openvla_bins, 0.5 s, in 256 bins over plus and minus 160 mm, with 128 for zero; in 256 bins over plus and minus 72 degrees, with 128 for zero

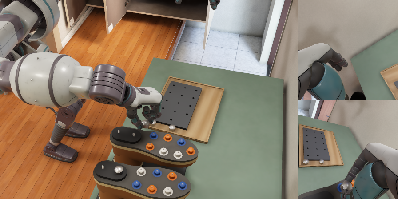R -11 68 1110, 3 73 69, 85 -38 37, 8, tips 21 38 153, 24 77 155, 9 56 79. L 187 -384 1432, 0 73 69, -97 -18 19, 119, tips 22 14 152, 30 -130 154, 6 -130 154. Base. Camera 1052, 0 -73 -69

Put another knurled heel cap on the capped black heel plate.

65 171 79 128 105 107 0 128 128 128 128 128 128 128 128 128 128 128 128 128 128 128 255 128 128 128 128 128 128 128 128 128 128 128 128
